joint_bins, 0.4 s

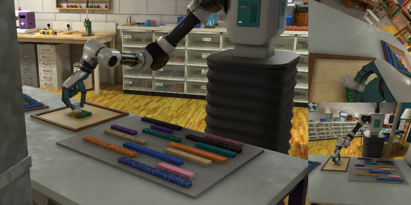R joints 14 40 87 19 -79 44, 462 -530 898, -9 9 -99, 69 -71 -13, 18, tips 15 30 124, 23 63 126, 6 63 125, -10 42 57, -22 42 52. Torso joints 399. Base. Camera 1543 470 1316, -82 -50 -27, -52 86 0

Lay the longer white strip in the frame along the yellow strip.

127 132 125 132 129 132 9 128 128 128 128 128 128 128 128 128 128 128 128 128 128 128 128 128 128 128
